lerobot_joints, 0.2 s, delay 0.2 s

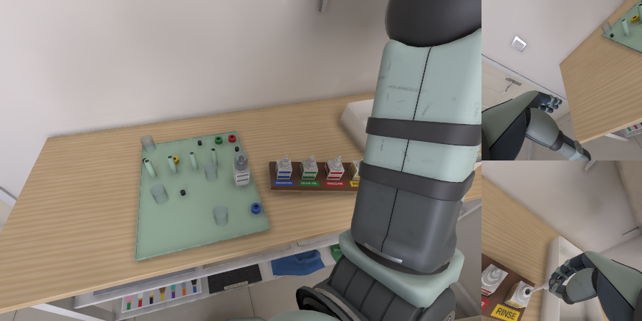R joints 153 12 -81 120 -38 0 -6, 286 -591 196, 3 -4 -100, 64 -76 5, 5, tips 12 30 104, 20 46 105, 5 47 105, -8 36 47. L joints 158 -8 -42 124 -39 -5 -15, 457 326 204, 0 0 -100, -100 0 0, 81, tips 13 10 103, 18 -89 104, 3 -89 105, -11 -90 102. Torso joints 667. Base. Head -33 48. Camera 119 -44 598, 56 -36 -75, -54 -84 0
{"right_j1.pos": 153.2, "right_j2.pos": 11.5, "right_j3.pos": -80.6, "right_j4.pos": 119.8, "right_j5.pos": -37.6, "right_j6.pos": 0.4, "right_j7.pos": -6.2, "right_grip.pos": 6, "right_thumb_x.pos": 12.3, "right_thumb_y.pos": 29.7, "right_thumb_z.pos": 103.9, "right_index_x.pos": 20.1, "right_index_y.pos": 46.4, "right_index_z.pos": 105.3, "right_middle_x.pos": 5.4, "right_middle_y.pos": 47.2, "right_middle_z.pos": 105.1, "right_ring_x.pos": -8.2, "right_ring_y.pos": 36.3, "right_ring_z.pos": 47.1, "left_j1.pos": 157.8, "left_j2.pos": -8.0, "left_j3.pos": -41.9, "left_j4.pos": 123.7, "left_j5.pos": -39.0, "left_j6.pos": -5.3, "left_j7.pos": -14.6, "left_grip.pos": 100, "left_thumb_x.pos": 12.6, "left_thumb_y.pos": 10.3, "left_thumb_z.pos": 103.3, "left_index_x.pos": 17.7, "left_index_y.pos": -89.0, "left_index_z.pos": 104.3, "left_middle_x.pos": 3.4, "left_middle_y.pos": -89.5, "left_middle_z.pos": 105.3, "left_ring_x.pos": -10.6, "left_ring_y.pos": -90.1, "left_ring_z.pos": 102.1, "t1.pos": 667.0, "forward.pos": 0.0, "left.pos": 0.0, "turn_left.pos": 0.0, "pan.pos": -32.9, "tilt.pos": 48.4}

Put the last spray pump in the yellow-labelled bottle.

{"right_j1.pos": 149.8, "right_j2.pos": 14.7, "right_j3.pos": -77.1, "right_j4.pos": 122.5, "right_j5.pos": -35.9, "right_j6.pos": 9.6, "right_j7.pos": -7.3, "right_grip.pos": 0, "right_thumb_x.pos": 14.4, "right_thumb_y.pos": 43.8, "right_thumb_z.pos": 98.8, "right_index_x.pos": 18.5, "right_index_y.pos": 38.8, "right_index_z.pos": 102.2, "right_middle_x.pos": 4.7, "right_middle_y.pos": 40.7, "right_middle_z.pos": 101.9, "right_ring_x.pos": -8.2, "right_ring_y.pos": 36.0, "right_ring_z.pos": 47.0, "left_j1.pos": 157.9, "left_j2.pos": -8.0, "left_j3.pos": -41.9, "left_j4.pos": 123.8, "left_j5.pos": -39.0, "left_j6.pos": -5.3, "left_j7.pos": -14.6, "left_grip.pos": 100, "left_thumb_x.pos": 12.6, "left_thumb_y.pos": 10.3, "left_thumb_z.pos": 103.3, "left_index_x.pos": 17.8, "left_index_y.pos": -89.0, "left_index_z.pos": 104.3, "left_middle_x.pos": 3.4, "left_middle_y.pos": -89.5, "left_middle_z.pos": 105.3, "left_ring_x.pos": -10.6, "left_ring_y.pos": -90.1, "left_ring_z.pos": 102.1, "t1.pos": 667.0, "forward.pos": -0.1, "left.pos": -0.1, "turn_left.pos": 0.0, "pan.pos": -32.9, "tilt.pos": 48.4}
